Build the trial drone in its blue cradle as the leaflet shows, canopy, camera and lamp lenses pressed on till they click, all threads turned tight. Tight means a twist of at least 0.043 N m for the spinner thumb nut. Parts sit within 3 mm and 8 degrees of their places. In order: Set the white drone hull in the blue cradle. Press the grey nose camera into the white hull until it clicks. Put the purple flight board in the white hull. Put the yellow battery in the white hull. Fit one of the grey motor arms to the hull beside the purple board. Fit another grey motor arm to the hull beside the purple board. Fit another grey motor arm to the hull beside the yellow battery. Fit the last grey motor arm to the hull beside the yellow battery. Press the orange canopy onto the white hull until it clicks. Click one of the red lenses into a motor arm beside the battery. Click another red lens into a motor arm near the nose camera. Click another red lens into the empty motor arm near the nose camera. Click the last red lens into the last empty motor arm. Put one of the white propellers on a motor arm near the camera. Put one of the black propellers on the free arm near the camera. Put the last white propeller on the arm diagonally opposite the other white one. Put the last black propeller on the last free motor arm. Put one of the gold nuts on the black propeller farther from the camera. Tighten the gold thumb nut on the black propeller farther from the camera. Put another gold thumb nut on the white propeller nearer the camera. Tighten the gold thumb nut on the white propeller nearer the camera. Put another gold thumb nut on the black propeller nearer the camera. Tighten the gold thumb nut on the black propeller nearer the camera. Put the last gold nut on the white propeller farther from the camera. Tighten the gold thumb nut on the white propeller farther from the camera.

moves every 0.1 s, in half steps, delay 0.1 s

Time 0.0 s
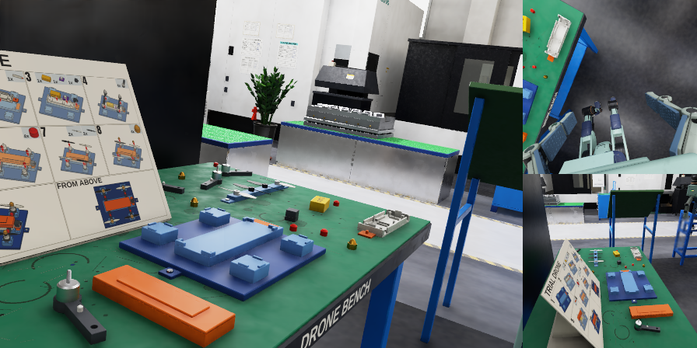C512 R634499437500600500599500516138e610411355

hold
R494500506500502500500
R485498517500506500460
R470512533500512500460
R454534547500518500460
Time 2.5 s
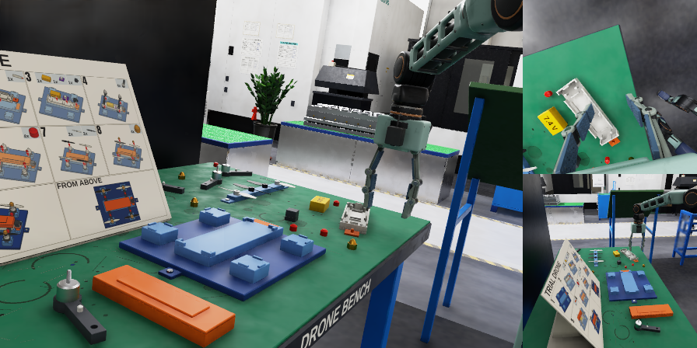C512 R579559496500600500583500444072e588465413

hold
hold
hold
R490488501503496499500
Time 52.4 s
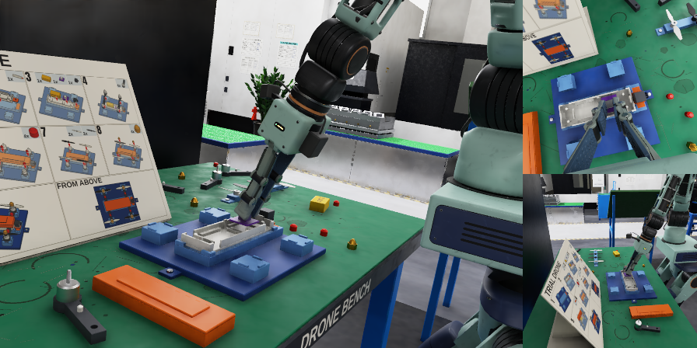C512 R505554439467592521554501584015e573415421

R502510502
R500510500
R500508502
R500508500
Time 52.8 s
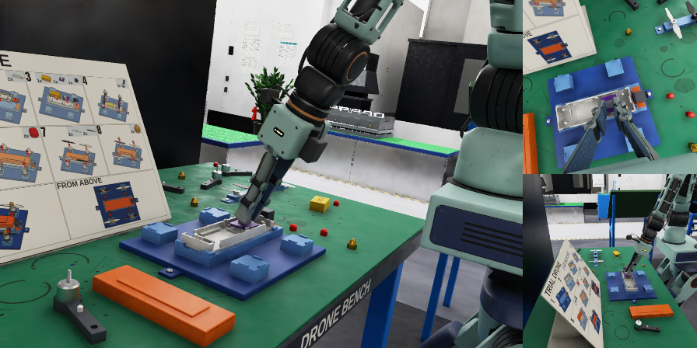C512 R505556440467592522554500584015e572416418

R500510500
R500500500
hold
hold
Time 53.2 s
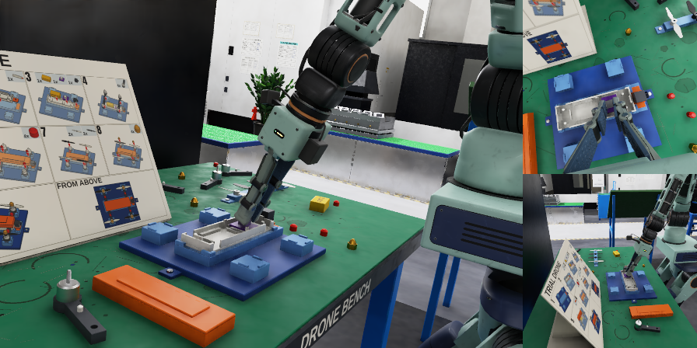C512 R505556440467592522554500584015e572416418

hold
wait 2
R502500500
R504502499
R504502501
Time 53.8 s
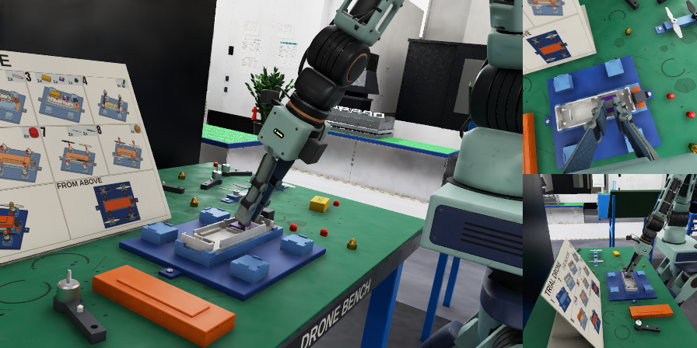C512 R506556440467592522554500584015e572416418

R500502502498500500500
hold
R500502498
R499502496
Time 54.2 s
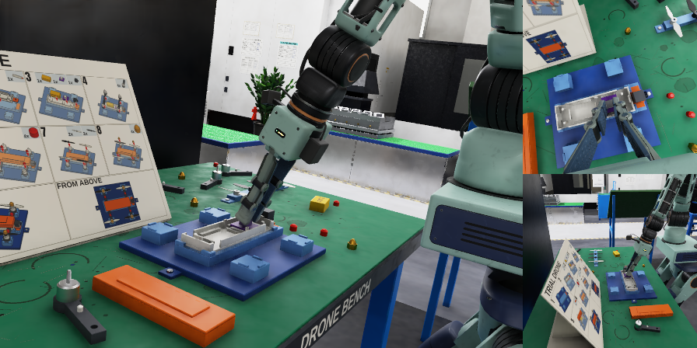C512 R506556440467592521555500584015e572416418

R498502498
R496502501
hold
R500502500
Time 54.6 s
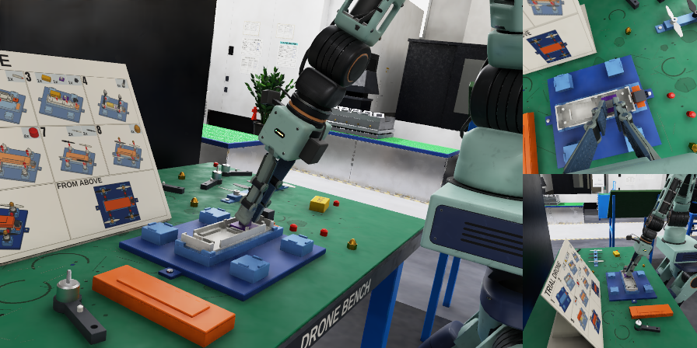C512 R505557440467592521554501584015e571416418

hold
hold
R500500500
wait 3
R496502499502500502500
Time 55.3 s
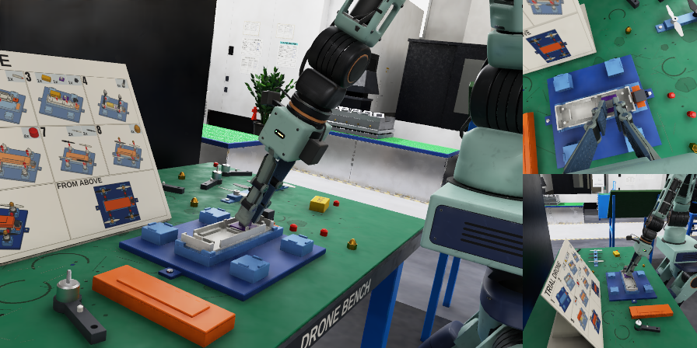C512 R506557440467592521554501584015e572416418

hold
R500502498
R504502499
R503504504
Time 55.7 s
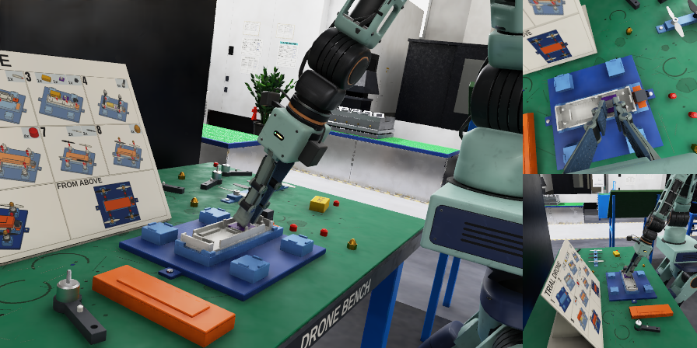C512 R505557439466592522555500584015e571417415

R501504506
R503504504
R502502500
hold
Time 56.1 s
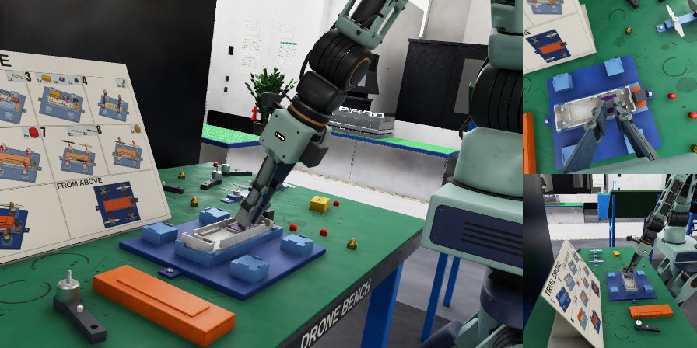C512 R506557440466591521554501584015e571417415

R498502500
hold
hold
hold
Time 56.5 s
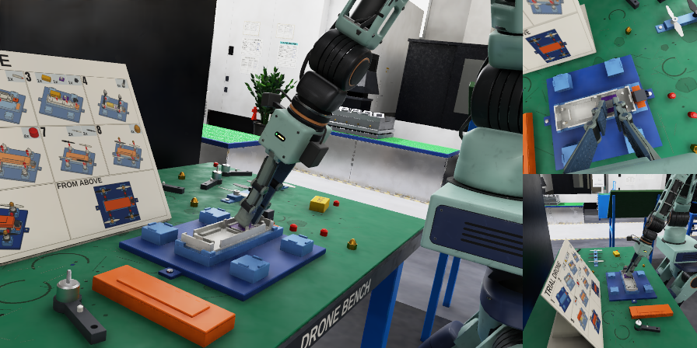C512 R506557440466592522554500584015e571417416

R500502500500500500510
R500502500500500500508
hold
hold
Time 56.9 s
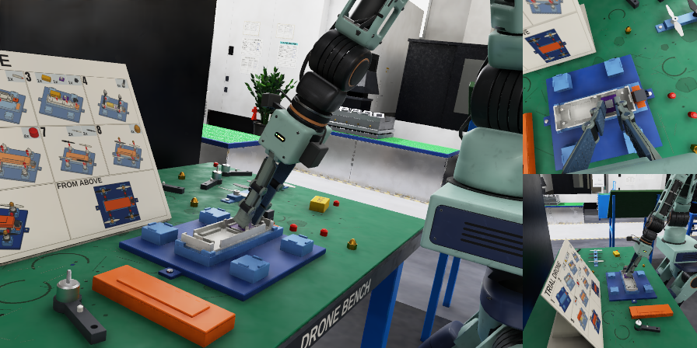C512 R506558440466592522555500584023e571417415

hold
hold
Re494498517
hold
R498494502e500494528
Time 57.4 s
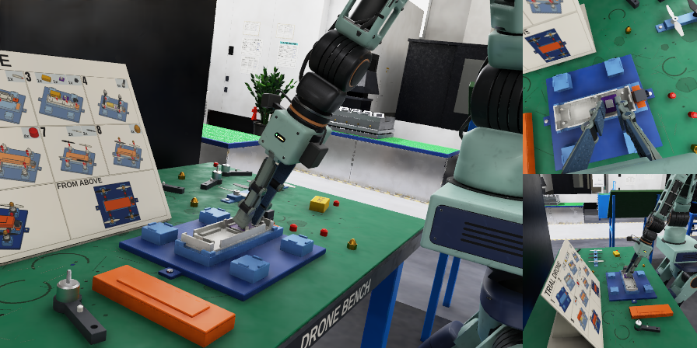C512 R506558440466592522554500584023e571416417

R500472500
R501448504498502500500
R508434511496506499500
R514434524494512499527
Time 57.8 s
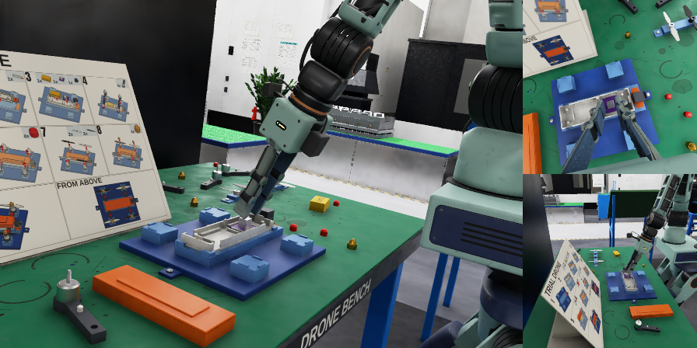C512 R506550440466592521555501583023e579411430

R524454543490520497500
R533478562485528496500
R542500585481540495500
R553516602477550495500
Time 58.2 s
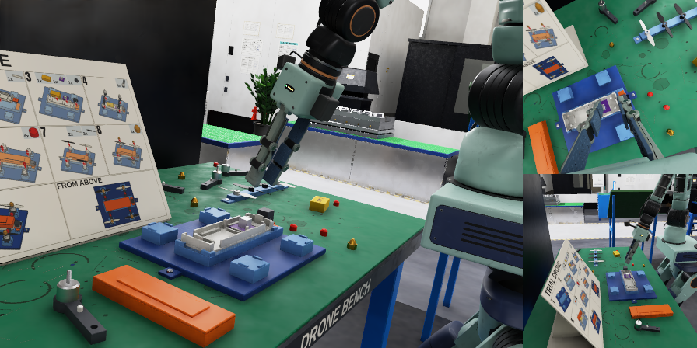C512 R512541451472594518569507572047e589409438

R558522611477556495500
R558522611479556493500
R558520611481556491500
R558522613482556490500
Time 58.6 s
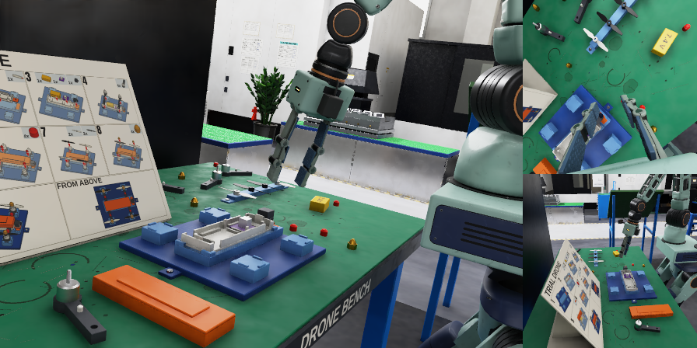C512 R525546476482598510593513535050e585410444

R558522613484556488500
R558522611486556488500
R553522602490552487500
R547522592492546489500
